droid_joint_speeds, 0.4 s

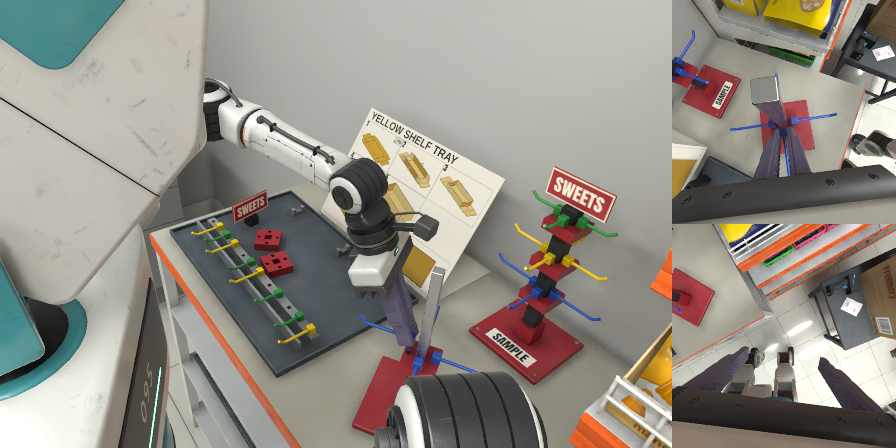R joints 103 40 -78 123 -70 101 -84, 334 -133 276, 0 0 -100, -17 -98 0, 128. L joints 103 69 -105 121 85 -65 20, 462 252 173, 32 -20 -93, -54 -84 0, 13. Torso joints 385. Base. Camera 239 -263 763, 16 80 -58, 99 -17 4

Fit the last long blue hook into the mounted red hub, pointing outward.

[0.00, 0.00, 0.00, 0.00, 0.00, 0.00, 0.00, 0.00, -0.06, 0.01, -0.03, 0.02, -0.10, 0.07, 0.03, 1.00, 0.000, 0.000, 0.000, 0.000]
